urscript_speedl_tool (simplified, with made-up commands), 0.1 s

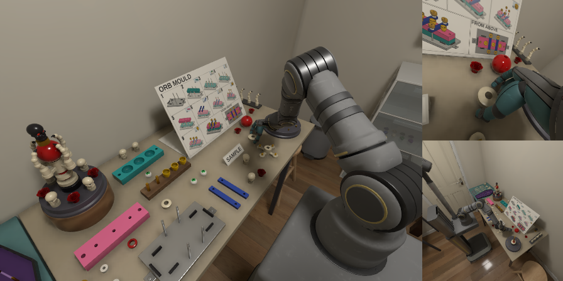R 188 586 736, -34 94 -3, -8 0 100, 37, tips 13 5 104, 13 73 105, 5 36 62. Base. Camera 1400, 0 64 77, 100 0 0

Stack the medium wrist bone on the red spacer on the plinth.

speedl(in_tool([0.000, 0.000, 0.000, 0.00, 0.00, 0.00]), a=5)
rq_move(142)
set_thumb([0.002, 0.032, 0.000])
set_index([0.000, -0.027, 0.002])
set_middle([0.000, 0.000, 0.000])
set_base([0.000, 0.000, 0.00])
